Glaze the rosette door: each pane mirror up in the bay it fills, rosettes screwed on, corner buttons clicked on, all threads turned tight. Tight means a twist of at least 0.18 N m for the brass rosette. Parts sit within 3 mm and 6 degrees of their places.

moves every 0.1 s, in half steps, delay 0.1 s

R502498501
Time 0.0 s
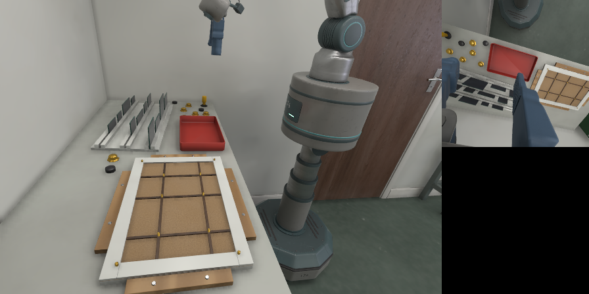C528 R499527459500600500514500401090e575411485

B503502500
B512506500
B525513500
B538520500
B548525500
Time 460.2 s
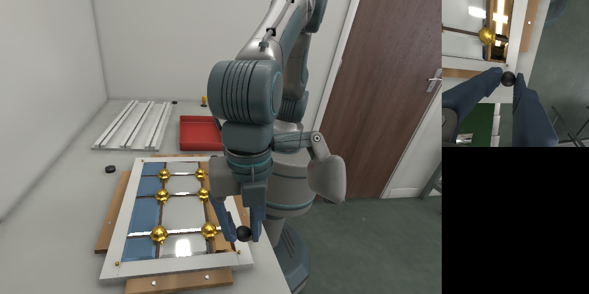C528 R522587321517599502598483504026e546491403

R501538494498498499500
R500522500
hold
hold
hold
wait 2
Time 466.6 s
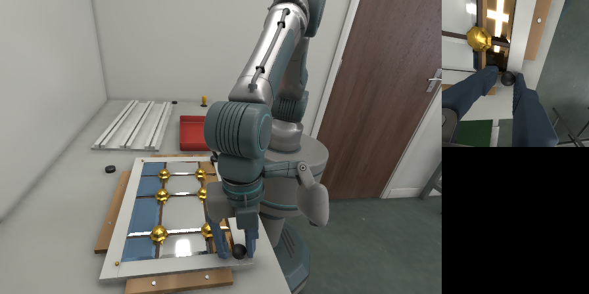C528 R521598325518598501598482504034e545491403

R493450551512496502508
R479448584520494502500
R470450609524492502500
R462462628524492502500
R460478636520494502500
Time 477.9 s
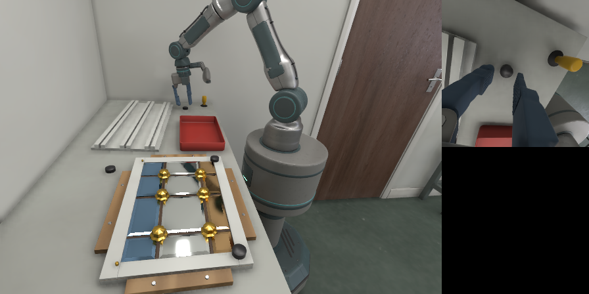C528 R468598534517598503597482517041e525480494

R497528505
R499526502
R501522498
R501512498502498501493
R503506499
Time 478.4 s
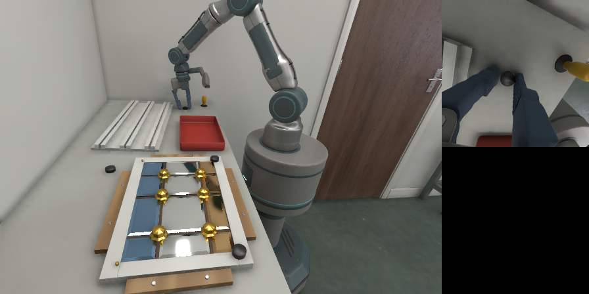C528 R467604535517598503597482517028e523482496

R503502499500500500495
R504490497
R503472495
R502448476
R499430452
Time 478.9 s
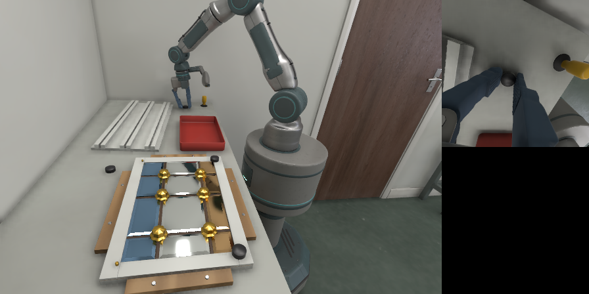C528 R467599534517598503597483518026e525480494

R496418423
R494416401
R492432382
R492454368
R491478361
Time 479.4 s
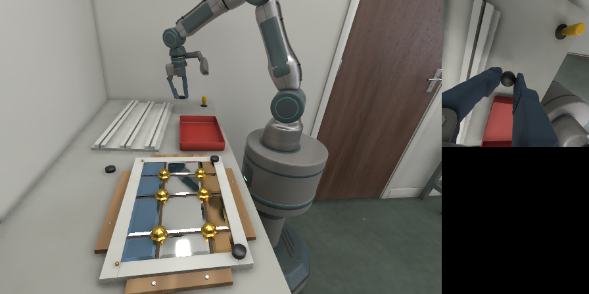C528 R465582509517598504597482518026e533473480

R491490358
R492498357
R490500356497500501500
R490500356
R489500357
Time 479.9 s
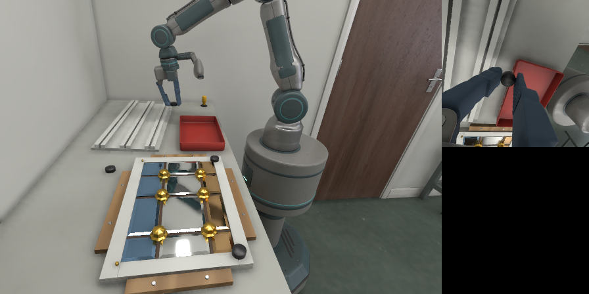C528 R462581474517598505597482518026e534472468

R491498358
R491498358
R492500357
R489500357
R489500357
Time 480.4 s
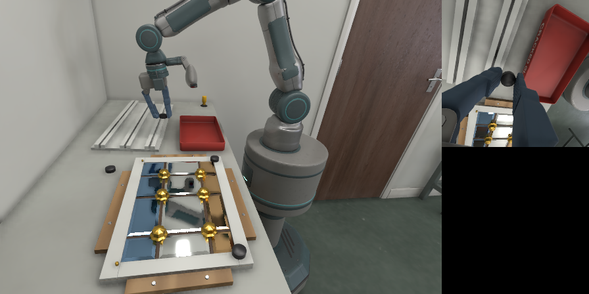C528 R459581439517598505597482518026e530474456

R489502357
R491512358
R490524363
R490536376
R491544395
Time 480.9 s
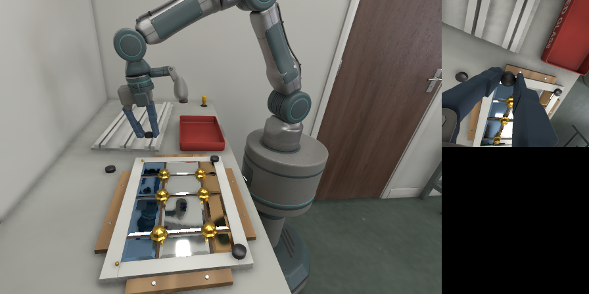C528 R456585405517598505597482518026e522481441

R494542431
R499536465
R499520490497500501500
hold
hold
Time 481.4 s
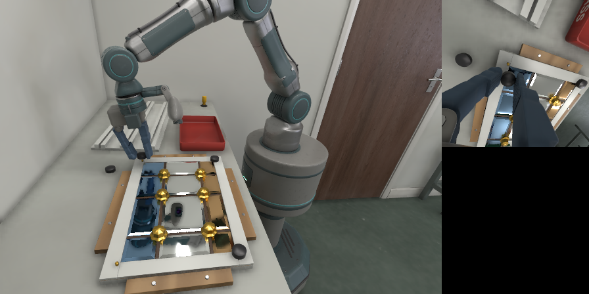C528 R455593395517598504597483518026e518486435

R501498503
hold
hold
hold
R502498505
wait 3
R501496503500500500490
hold
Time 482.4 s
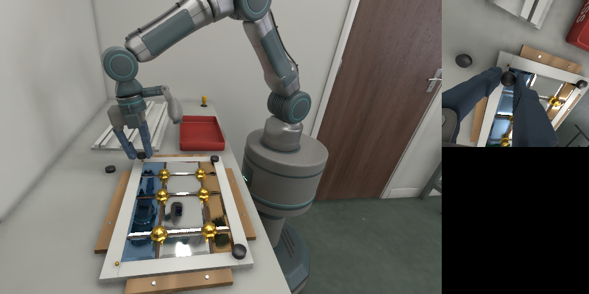C528 R455593395517598504597483518026e518486435

hold
R502498501
hold
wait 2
R498506512
R495514522
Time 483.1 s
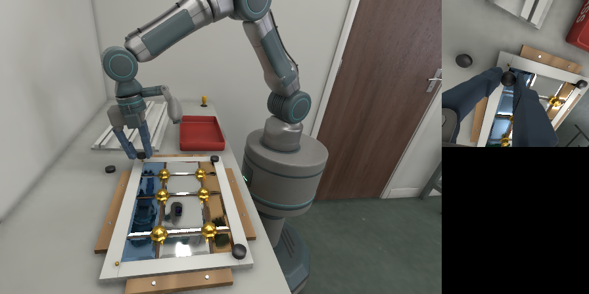C528 R455593395517598504597483518026e518486435

R495522527
R496520520
R498516512
R500508504
R503504504
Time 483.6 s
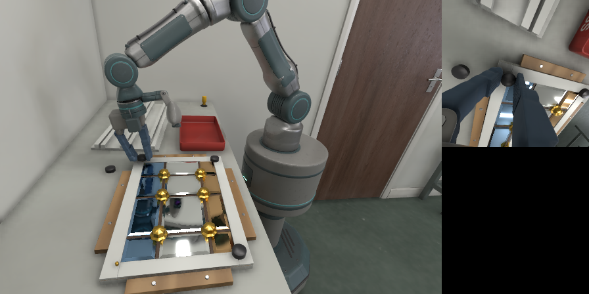C528 R453598400517598504597482518026e516487436

R504502502
R502502501
hold
hold
R501496503
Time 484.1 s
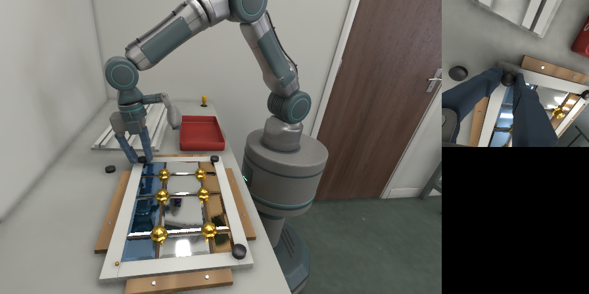C528 R453599400517598504597483518026e515487436

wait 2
R502502501
R504508502
R504514502
R504518502
R504520502
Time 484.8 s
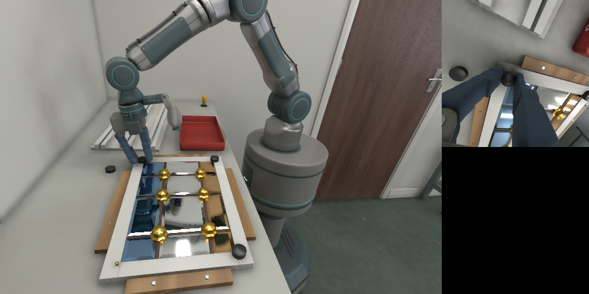C528 R453599400516599503597483518026e515487436

R505522503
R504522502
R504520502
R504514502
R504504502
R502498501
R501492503
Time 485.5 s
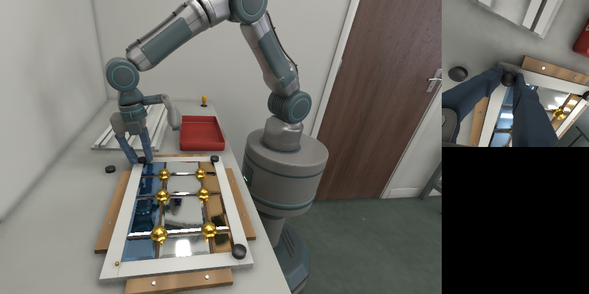C528 R453600400517598504597483518026e515488436

R501490503
hold
hold
R503496504
hold
hold
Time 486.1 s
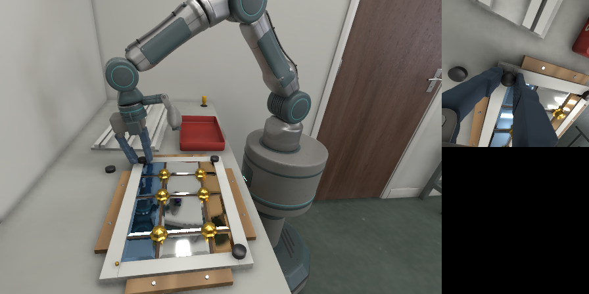C528 R453600400517599503597483518026e515487436

hold
R501498503
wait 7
R501496503500500500510
R501494503500500500508
R501490503
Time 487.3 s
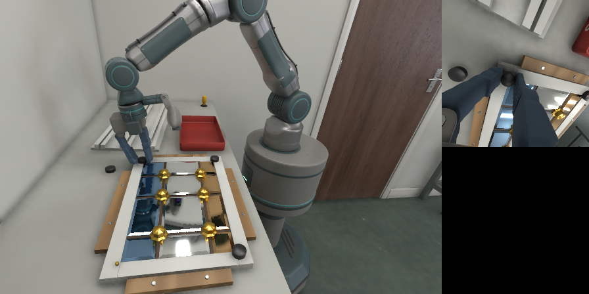C528 R453599400517598504597483518032e515488436

hold
hold
hold
R502494501
R502484501
R503470499500504500506
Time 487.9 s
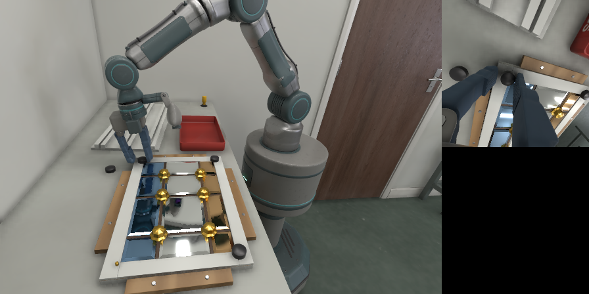C528 R453598400517598504597483518034e516487437

R487456491498522499500
R468450480498546499507
R449460472500574500500
R446476469500594500500
R446490469499604502500
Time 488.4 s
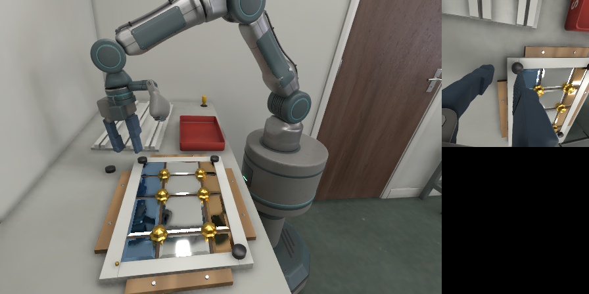C528 R445589394517598496595483473041e513489437

R448500470497604501500
R442518468497598501500
R440536468497586501500
R454542475500558500500
R477534488499530502500
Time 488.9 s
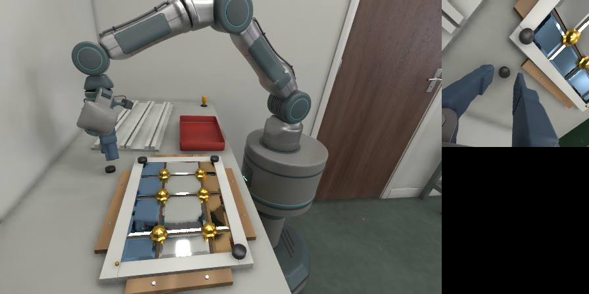C528 R431594386510598485549482415041e505497435

R495518497
R501506503
hold
hold
hold
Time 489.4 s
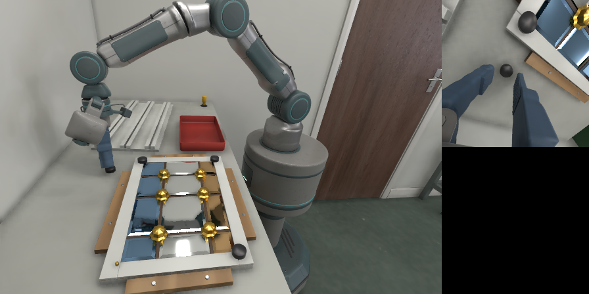C528 R430597386508598484546483413041e505498434

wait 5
R504508505500500500490
R508520507
R507528508
R505528507
R503520504
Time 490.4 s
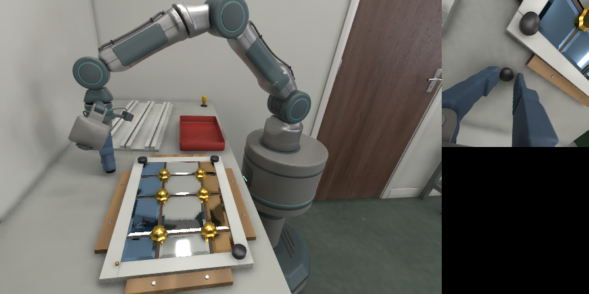C528 R431602387508598485546483413031e504498434

R501512503500500500493
R502504501
R502502501500500500495
R502492501
R504478497
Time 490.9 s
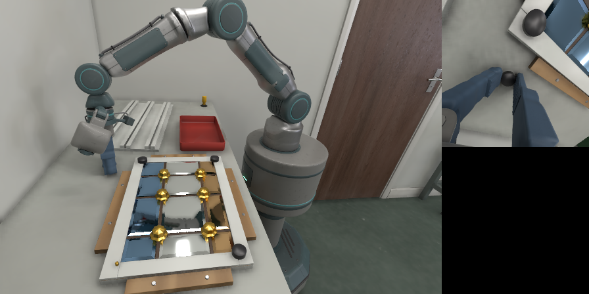C528 R431604387508598485546483413026e503499434

R512462477
R522454451
R535456419
R542458398500498500500
R549462385
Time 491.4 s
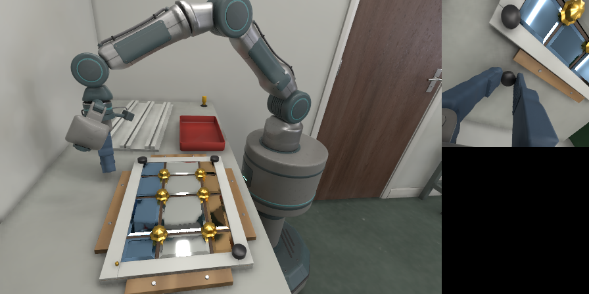C528 R435595375508599485546483413026e508497428

R551466382498498499500
R551474382498498499500
R551478382498496499500
R549484381
R549488381
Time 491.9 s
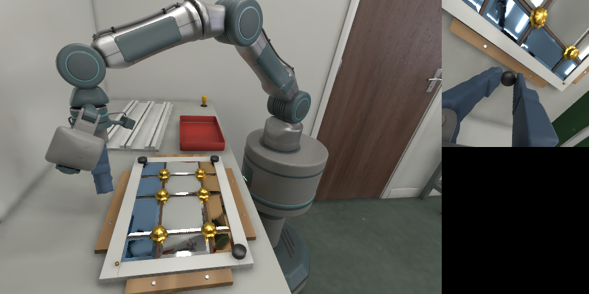C528 R447589345509599486548483414026e512504413

R551496382497498501500
R551502382
R546506391
R539508407498498499500
R527514442
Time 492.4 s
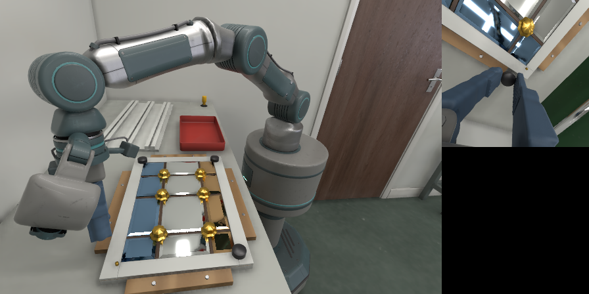C528 R458589316508599486549484414026e514521396

R515518472
R506512494
hold
hold
hold
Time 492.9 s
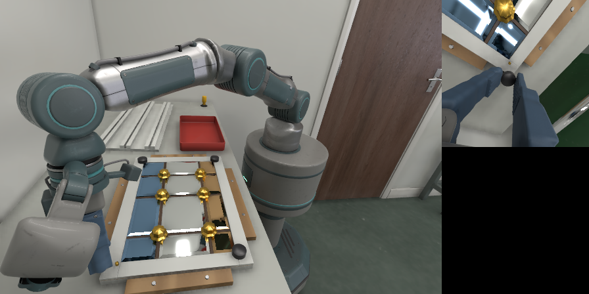C528 R461593309509598485549483415026e514525394

hold
R501496503500500500490
hold
hold
hold
hold
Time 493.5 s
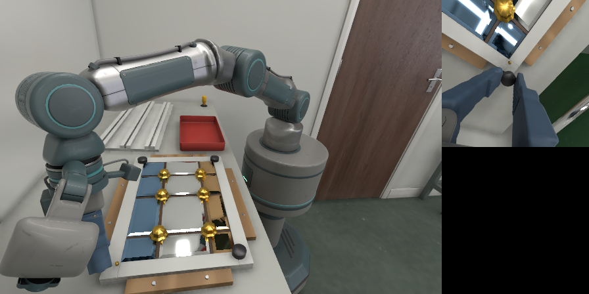C528 R460592309509598485549483415025e514526394

hold
hold
hold
R504496505
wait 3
R508502507
R515508510
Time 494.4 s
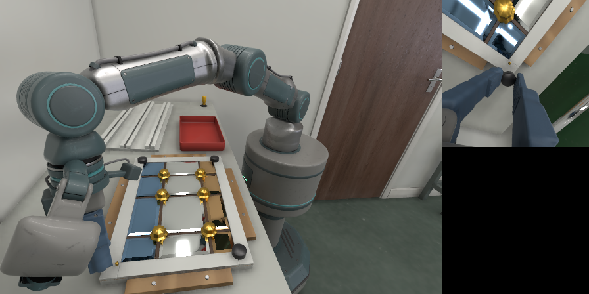C528 R461592309509598485549483415025e514525394

R524514515
R526518519
R521518516
R513514509
R505510503
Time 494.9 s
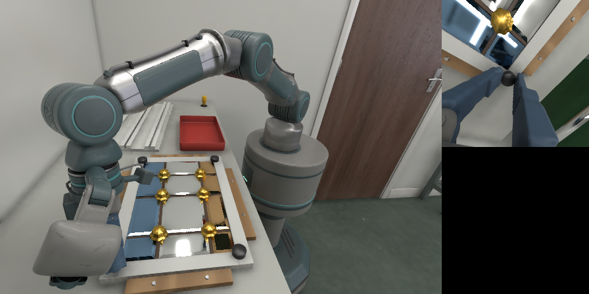C528 R465597312509598485549483415025e518517396

R503506504
R501504503
R501506503
hold
hold
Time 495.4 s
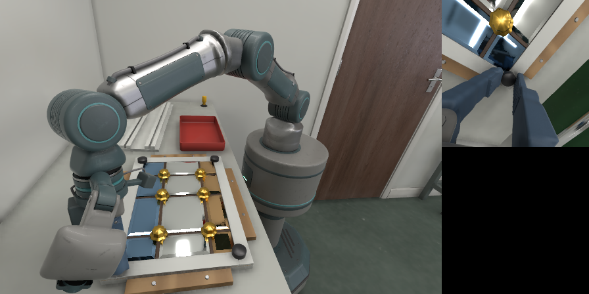C528 R465598312509598485550483415025e517518396

hold
hold
R503504504
R504510502
R504516502
R504520502
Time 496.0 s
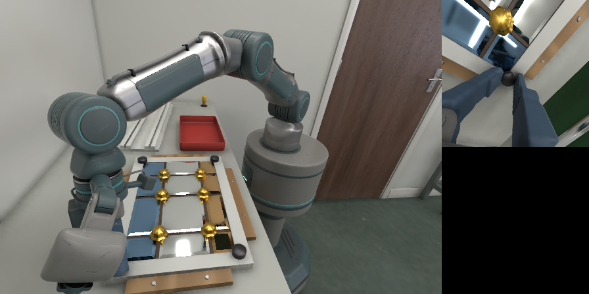C528 R465599312509598485549483415025e517518396

R504524502
R504526500
hold
hold
R504518502
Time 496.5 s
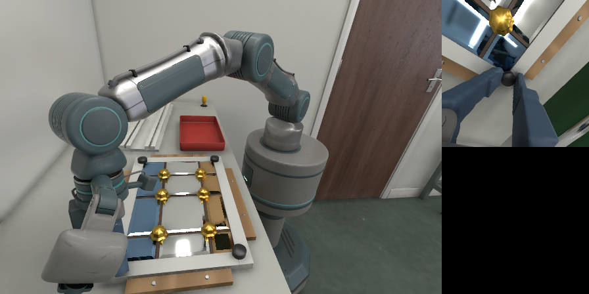C528 R465599312508599485550483415025e517518396

R504510502
R503502504
R503496504
hold
hold
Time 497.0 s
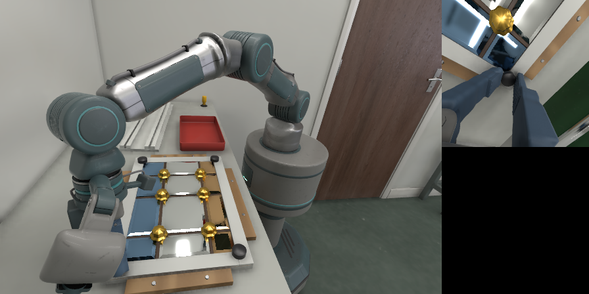C528 R465599312509598485549483415025e517518396

R503504504
R504512502
R504518502
R504524500
R504530500
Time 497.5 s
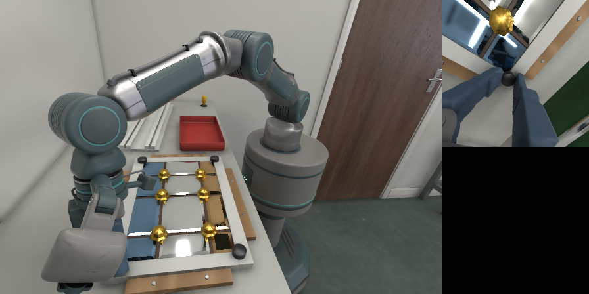C528 R465599312508598485550483415025e517518396

R504532500
hold
hold
R505520503
R505510503
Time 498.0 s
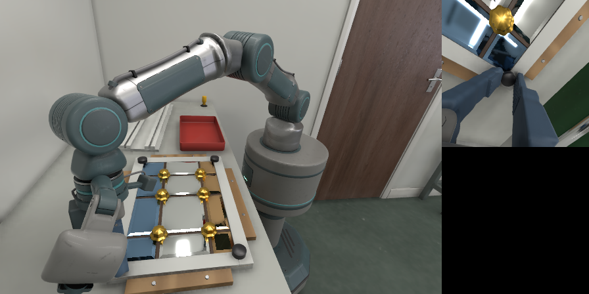C528 R465600312508599485550483415025e517518396

R505502503
R504494505
hold
hold
R504492505
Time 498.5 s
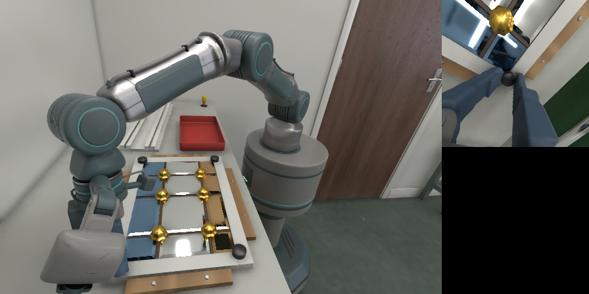C528 R465600312509598485549483415025e517517396

R504490505
hold
hold
R503496504
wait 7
R501496503500500500510
R503492504500500500508
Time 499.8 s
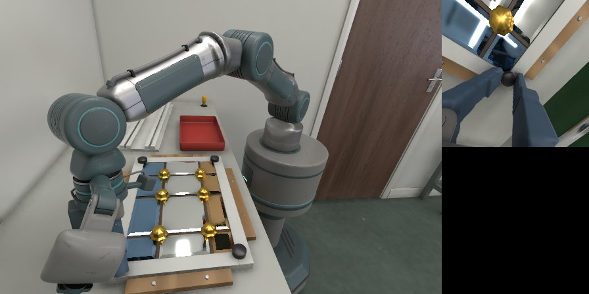C528 R465600312509598485549483415025e517517396

R503490504
hold
R501494503
hold
R503492504
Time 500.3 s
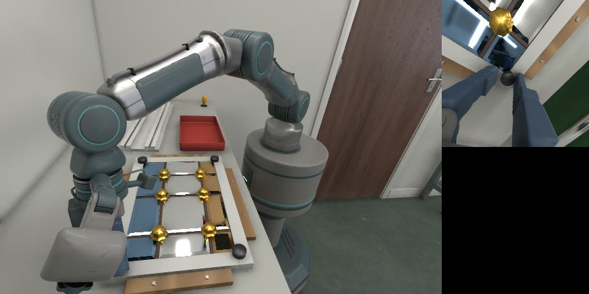C528 R465599312509598485549483415033e518517396

R504480502
R505462503500500500526
R513436509
R523416524500500500540
R532394542500500500538
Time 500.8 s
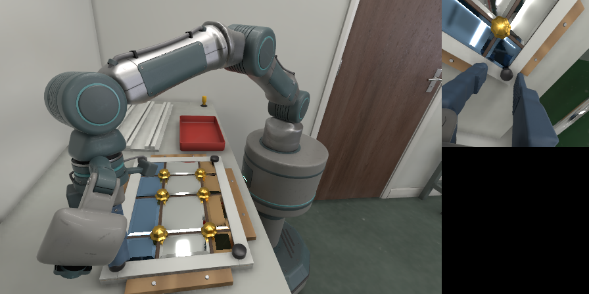C528 R468588314509598485549483415075e520511399

R538382555
R544382565500500500500
R547396569
R544432565
R537474554
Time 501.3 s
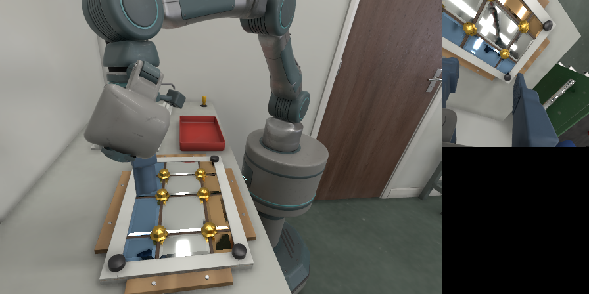C528 R478563329508598484549482415090e531490414

R521510532
R508524514
R503520504
hold
hold
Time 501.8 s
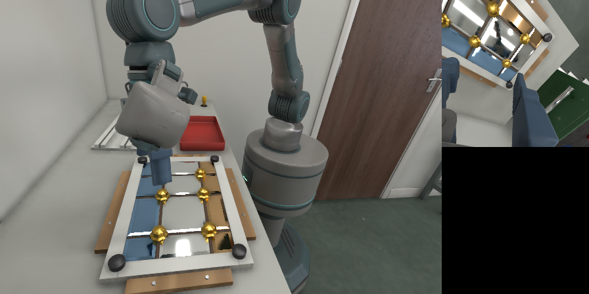C528 R480566333509598485549483415090e533487416

hold
hold
hold
hold
hold
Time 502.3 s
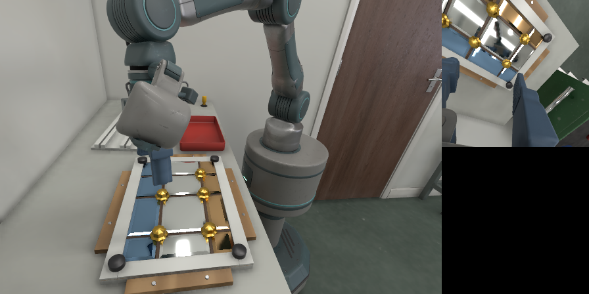C528 R481566333509598485549483415090e533487416

hold
hold
hold
hold
hold
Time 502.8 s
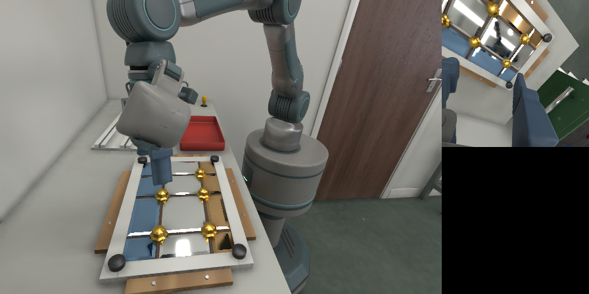C528 R481566333509598485549483415090e533487416

done
